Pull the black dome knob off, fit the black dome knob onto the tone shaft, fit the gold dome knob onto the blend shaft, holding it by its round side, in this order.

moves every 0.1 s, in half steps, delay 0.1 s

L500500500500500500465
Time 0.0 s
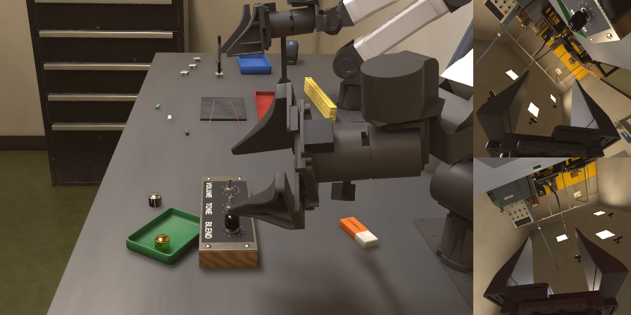C524 R494566538403513478520487403075 L500568387404519519497564423075

L502502502494502497500
L503504506487502494500
L507508513475504487500
L512512521462508480500
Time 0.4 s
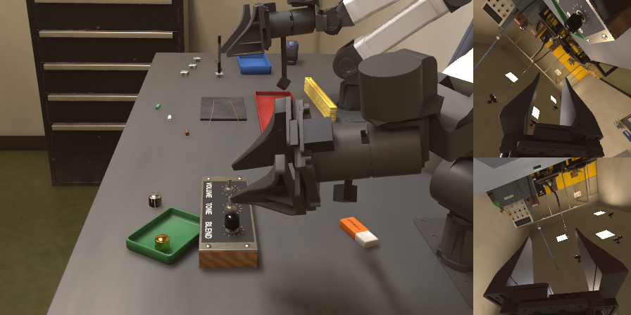C524 R494566538403513478520487403075 L501569388405524519498559419040

L517516524454510475500
L521518526451512472500
L521522525449512472500
L517528524449512470500
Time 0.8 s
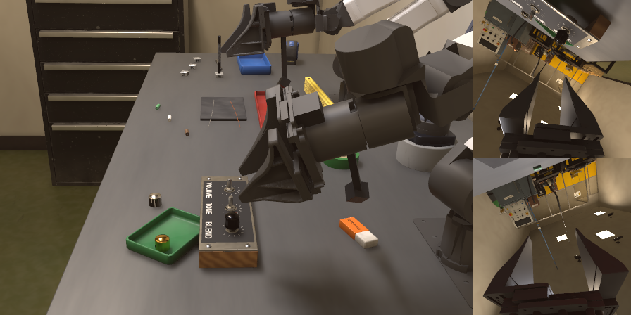C524 R494566539403513478520487403075 L504573392411543516500534406040

L510528519453510473500
L502524514460508477500
L499518510470506483500
L497514508477504487500
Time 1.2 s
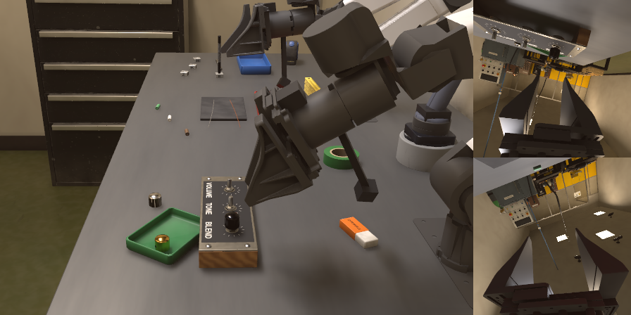C524 R494566539403513478520487403075 L505577395419559507498510401040

L495510506485504492500
hold
hold
L498500502498500500500
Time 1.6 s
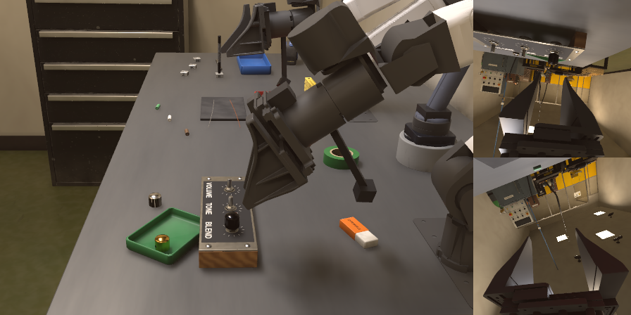C524 R494566538403513478520487403075 L505579396422562505497504400040

hold
hold
L496498500500500502496
L486512498502500502500
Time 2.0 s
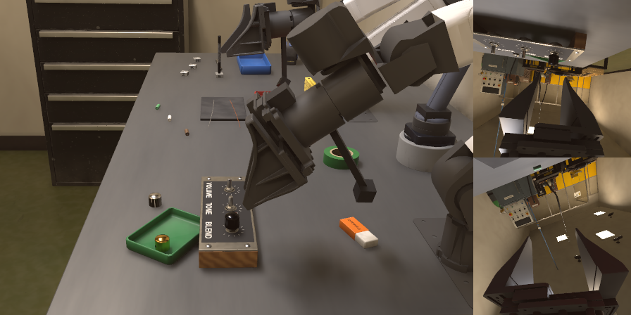C524 R494566538403513478520487403075 L505579396422562504497503400040

L476526499506502503500
L474540497
L478544498
L483538504500502500500
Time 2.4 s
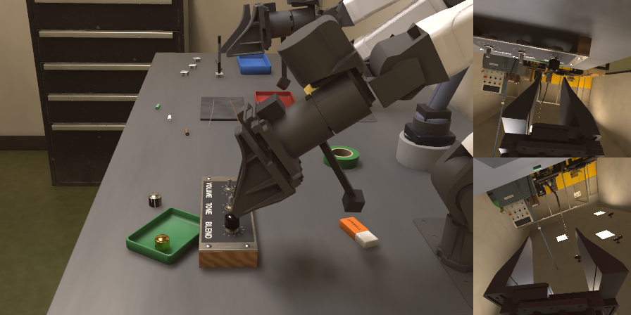C524 R494566539403513478520487403075 L501584396421561506496506400036

L489528507500504502500
L495516506
hold
hold
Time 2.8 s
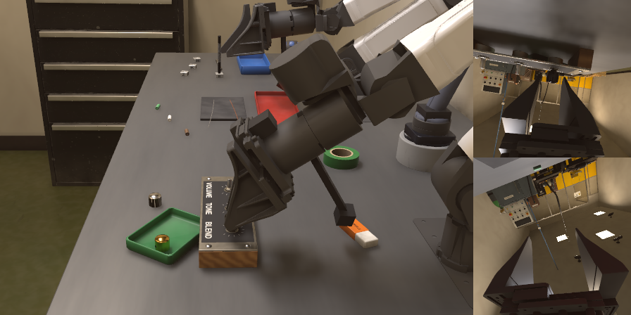C524 R494566538403513478520487403075 L500587396421560507495506400036

L502504504500502498464
hold
hold
L500502502
hold
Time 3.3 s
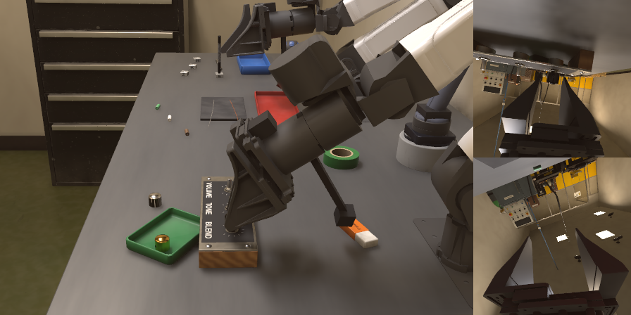C524 R494566538403513478520487403075 L500588396421561507495506400036

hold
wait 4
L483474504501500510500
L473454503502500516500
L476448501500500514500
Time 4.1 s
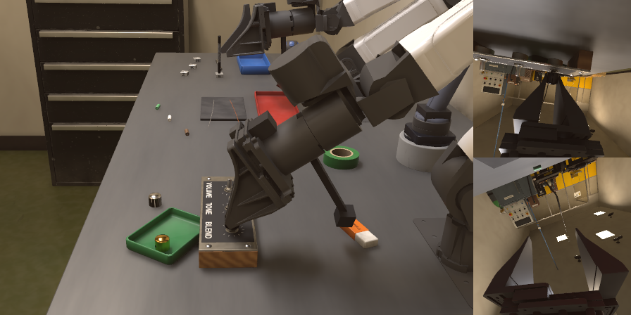C524 R494566538403513478520487403075 L500587396421561507496505400018

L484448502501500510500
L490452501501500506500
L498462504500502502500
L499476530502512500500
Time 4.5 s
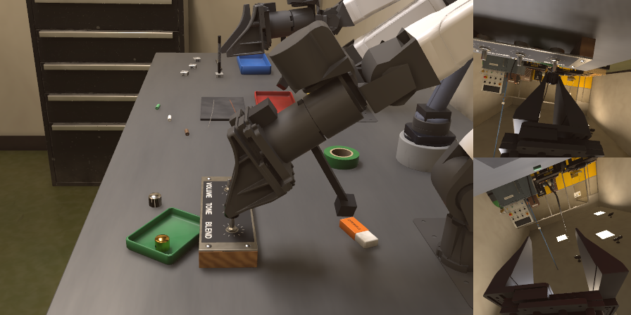C524 R494566538403513478520487403075 L499582396420560507495505400019

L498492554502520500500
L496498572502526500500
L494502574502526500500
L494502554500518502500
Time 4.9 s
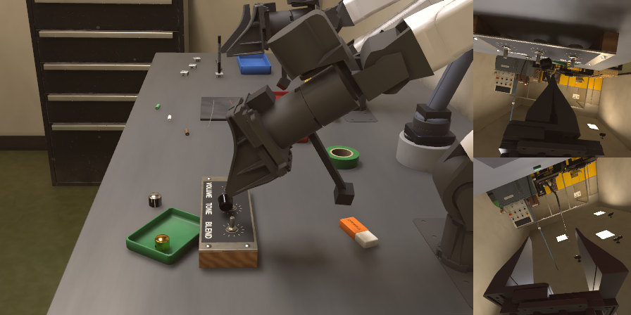C524 R494566538403513478520487403075 L499582406423561517483506402000

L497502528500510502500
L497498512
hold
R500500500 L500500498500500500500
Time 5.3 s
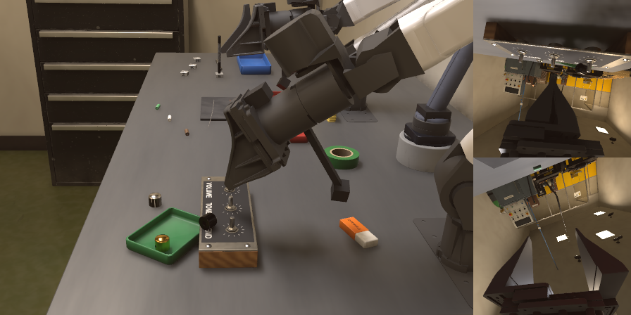C524 R494566539403513478520487403075 L499582409423561520479506402000

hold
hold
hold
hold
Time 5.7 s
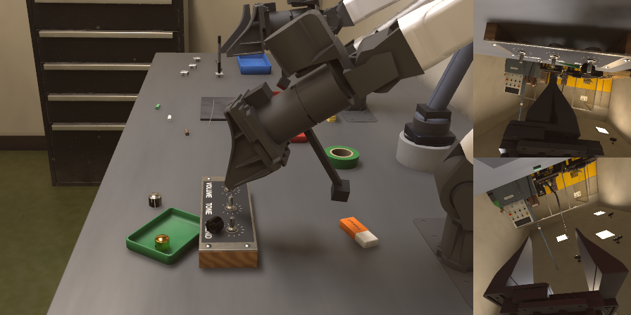C524 R494566539403513478520487403075 L499582409423561520479506402000

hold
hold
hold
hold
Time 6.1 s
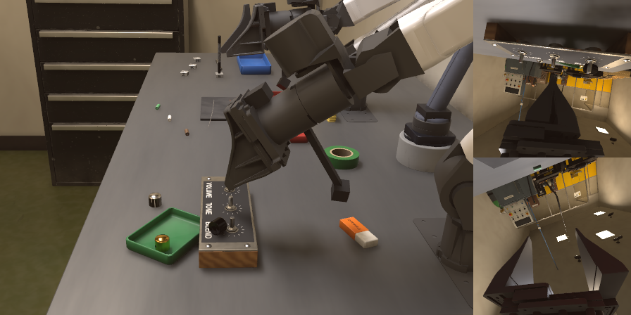C524 R494566539403513478520487403075 L499582409423561520479506402000

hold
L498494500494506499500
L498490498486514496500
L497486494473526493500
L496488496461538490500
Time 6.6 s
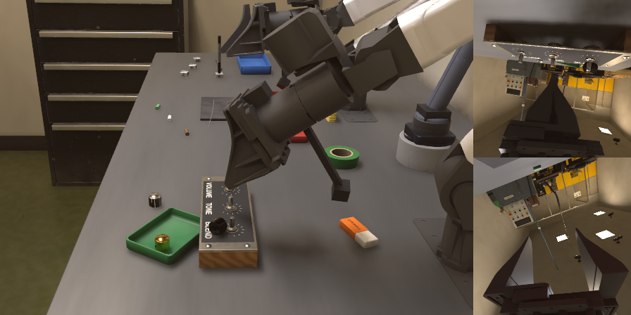C524 R494566539403513478520487403075 L499581409425563521474501403000

L495490489451544487500
L495492487449548486535
L496492485447548486500
L496494483449548486500
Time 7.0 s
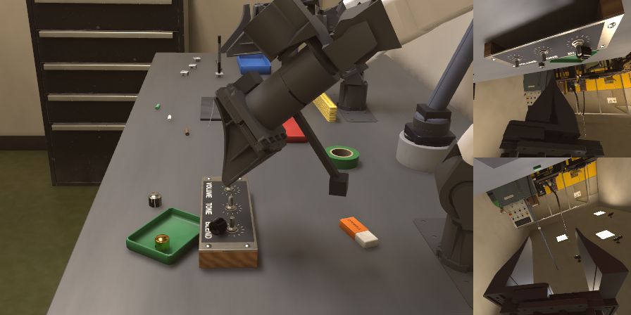C524 R494566539403513478520487403075 L499580407435574519450478416015

L496496483449548486500
L496496481449548486500
L496496481449548484500
L494496479449548484500
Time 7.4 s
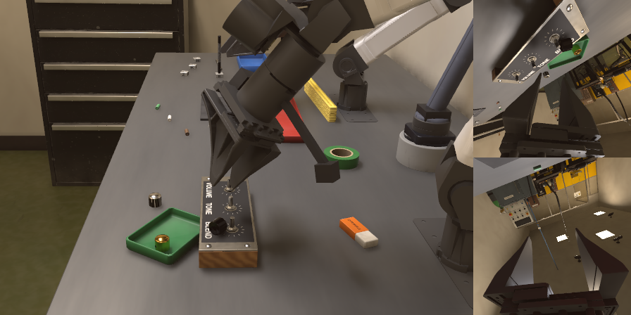C524 R494566539403513478520487403075 L498579404446584512427461444035

L494498479449548484500
L496500477449550486500
L496500477449550484500
L498502478449550484500
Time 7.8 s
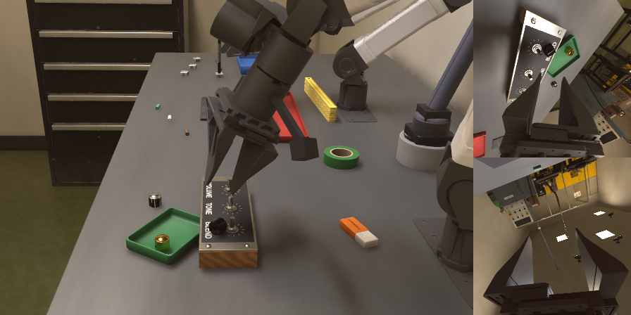C524 R494566539403513478520487403075 L497579400456590499412457481035

L498504480449548484500
L498504480449548484500
L496504479449548486500
L496504479449550486500
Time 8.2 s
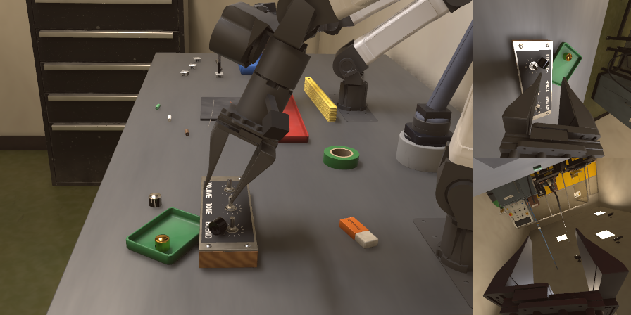C524 R494566539403513478520487403075 L497579396462591484408465519035

L500510482449550484500
L502512484452548483500
L501512488455542485500
L501510490463534488500
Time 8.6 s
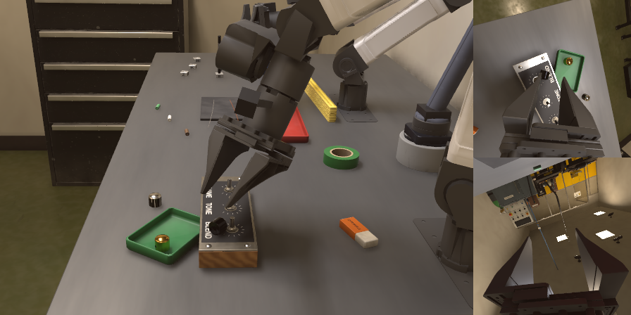C524 R494566539403513478520487403075 L497581393462587468417483553035

L501508494473526491500
L502508496481518494500
hold
L502506500
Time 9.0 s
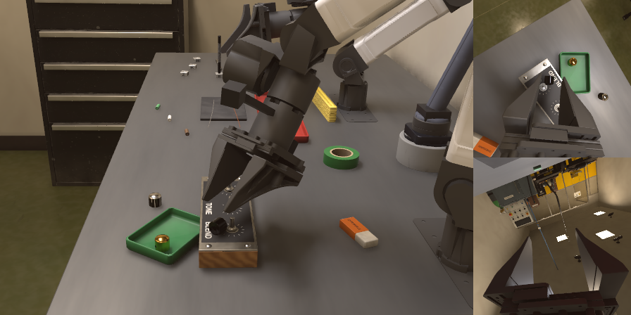C524 R494566539403513478520487403075 L497582392461583461425496566035

L500506500
hold
hold
hold
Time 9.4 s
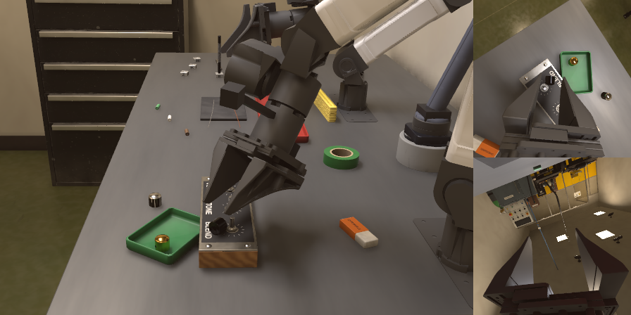C524 R494566539403513478520487403075 L497582392461583460425497567035

L504510500500490496503
L508520501503478492500
L510526501505474492500
L508528501505478494500
L506528501502486496500
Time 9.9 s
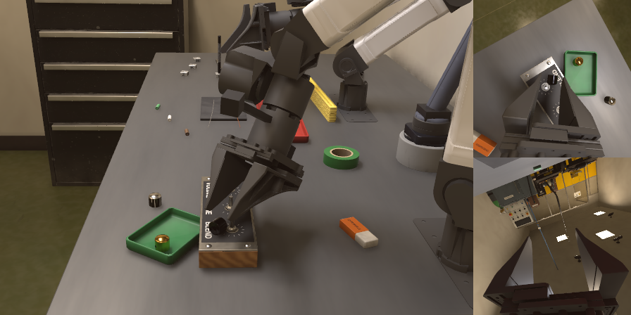C524 R494566539403513478520487403075 L498586391469585458418499558035

L502528500
L498522502
L498518504
hold
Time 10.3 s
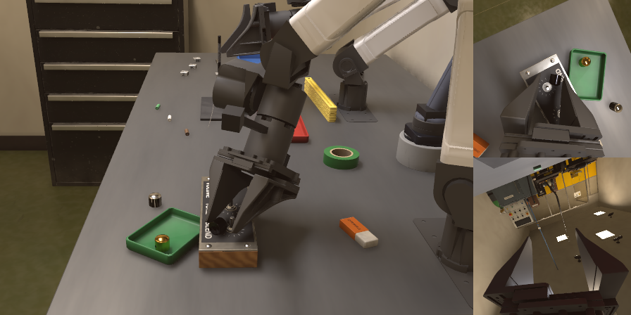C524 R494566539403513478520487403075 L498589391472585457416499554038

L504510502
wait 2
L506512499
L508516499
hold
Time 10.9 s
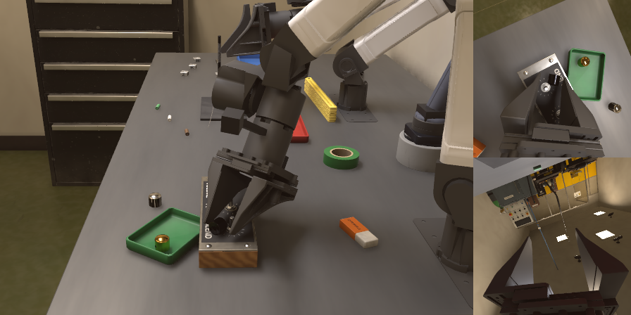C524 R494566539403513478520487403075 L498590391471585457416498554038

hold
L510516499502500496462
hold
L510516501501502494500
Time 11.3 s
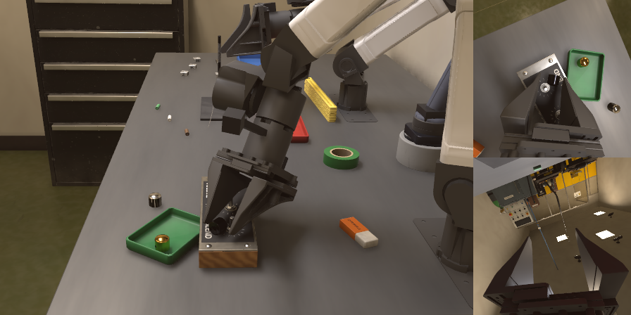C524 R494566539403513478520487403075 L498590391469585457416496554026

hold
hold
hold
L504492498506496499500
L501474494510490503500
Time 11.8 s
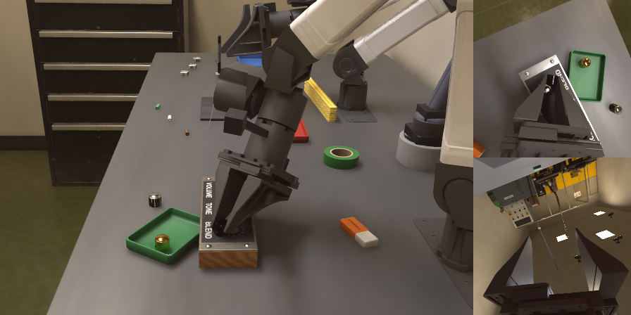C524 R494566539403513478520487403075 L498590391470585456416498554018

L498462498523478511500
L493458505536466518500
L493462511546458521500
L494468515548454521500
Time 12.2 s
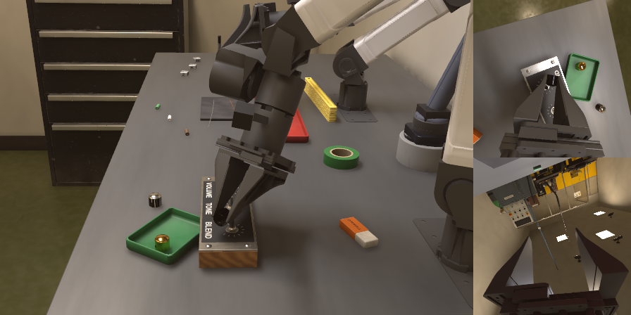C524 R494566539403513478520487403075 L498585391471589464409486540018

L496472518550454522500
L496476520550454524500
L500480522550454522500
L499484524548454521500
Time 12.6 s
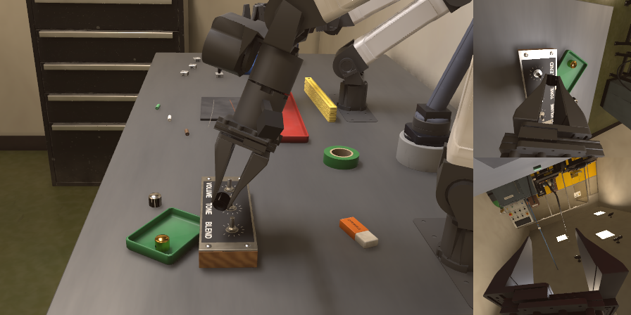C524 R494566539403513478520487403075 L499581394467593485406467503018

L499488526548456521500
L497488526548456521500
L501492524548454521500
L501494524548454519500
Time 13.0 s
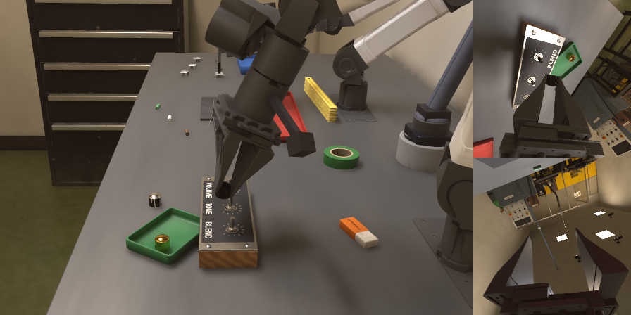C524 R494566539403513478520487403075 L499579398459591500413460472018

L503496525550454520500
L501498524550454520500
L501500524550454520500
L501500524550454520500
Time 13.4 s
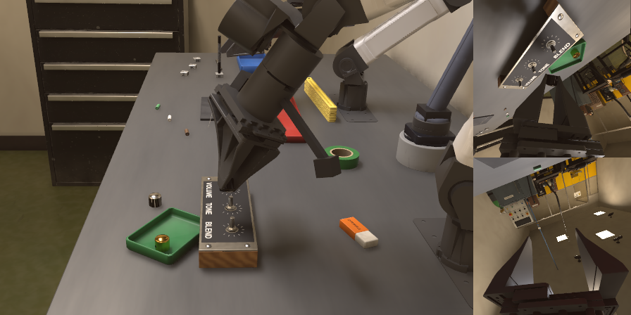C524 R494566539403513478520487403075 L500580403446583514432467435018

L502502522548456519500
L502504520548456519500
L502506518550456520500
L500506514548456519500
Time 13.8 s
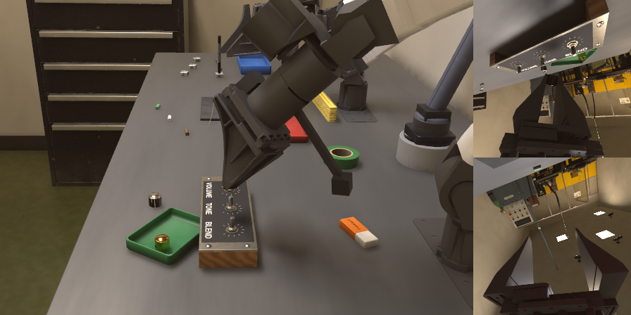C524 R494566539403513478520487403075 L500581407433571521455483412018

L499504508542460517500
L498502504534466516500
L498502502527474513500
L498502502519482510500
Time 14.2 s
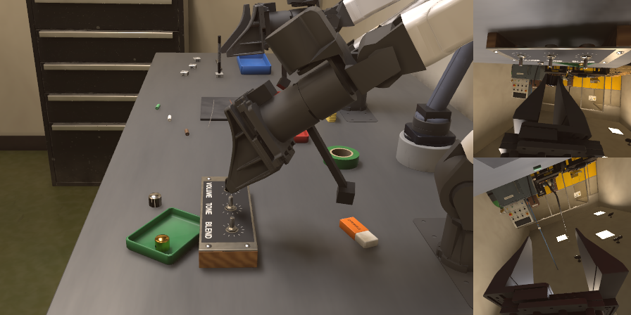C524 R494566539403513478520487403075 L501582408423561520476501403018

L498504500511488505500
L498504498504494502500
hold
hold
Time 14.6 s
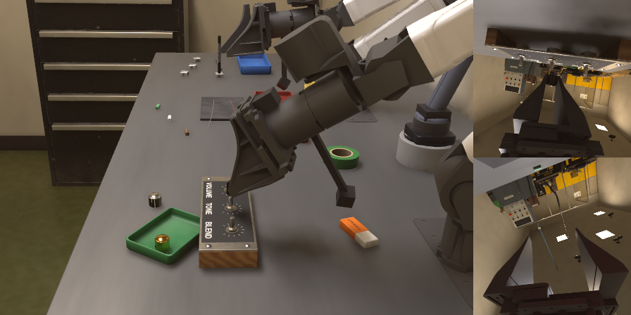C524 R494566539403513478520487403075 L501583409422559519480505402018

L496498500502498502500
L496498500
L496500498
L499504510502504502500
L500510516502506500500
L500510514502506500500
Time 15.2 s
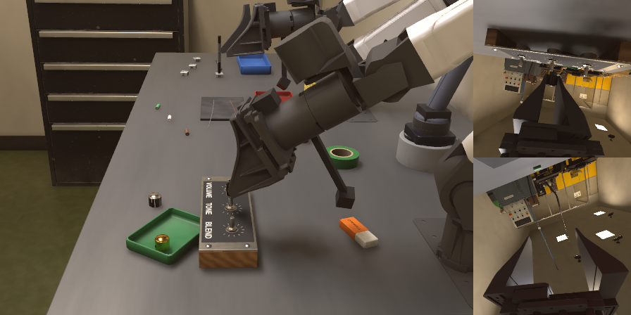C524 R494566539403513478520487403075 L501584409422559521479506402018

L501510510
L501508506500502500500
L504512504500502498500
L508520501499502494500
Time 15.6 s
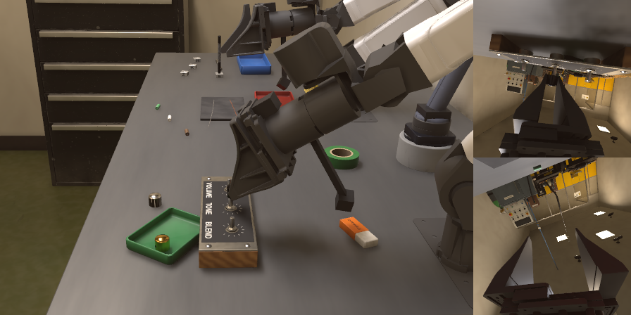C524 R494566539403513478520487403075 L501585410422559522478506403018

L514526500497502488500
L518530502498502486500
L522532500
hold
